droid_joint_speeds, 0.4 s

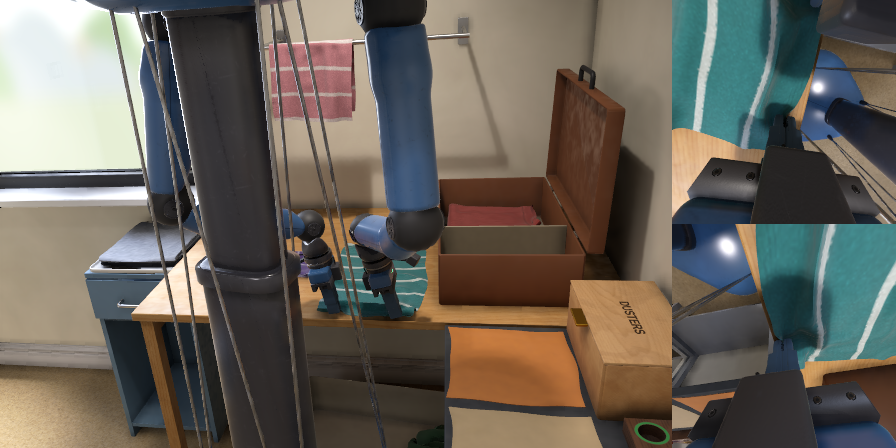R joints -37 -19 92 -14 -80 -62, 260 -145 778, 6 -25 -97, 98 21 0, 2. L joints -47 -17 91 6 -65 -33, 243 7 778, 4 -19 -98, -98 -21 0, 5. Torso joints 811. Base. Camera -895 -507 1516, 85 37 -38, 37 -93 -8

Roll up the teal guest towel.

[0.00, 0.00, 0.00, 0.00, 0.00, 0.00, 0.96, 0.00, 0.00, 0.00, 0.00, 0.01, 0.00, 0.96, 0.000, 0.000, 0.000, 0.000]
